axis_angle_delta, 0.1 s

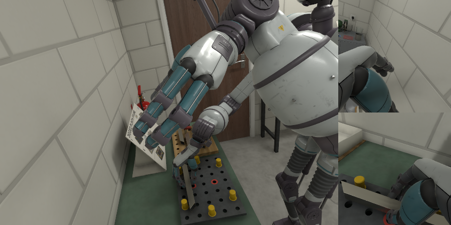R 681 142 912, 1 33 -95, 100 -2 0, 19, tips 21 38 153, 34 77 154, 9 78 154. L 708 501 1462, 81 -5 -59, -9 -99 -5, 119, tips 21 14 152, 30 -130 154, 6 -130 154. Base. Camera 676 799 1596, 3 -90 -44, -98 7 -19

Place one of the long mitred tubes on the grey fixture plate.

right position: 0.4 -0.1 -0.3; rotation: -0.21 -0.78 -0.58 0.1; gripper: 0.4; thumb: 0.3 2.6 -0.9; index: -0.2 -1.4 -0.5; middle: -0.1 -1.3 -0.5
left position: 0.0 0.0 0.0; thumb: 0.0 0.0 0.0; index: 0.0 0.0 0.0; middle: 0.0 0.0 0.0
base: 0.0 0.0 0.0
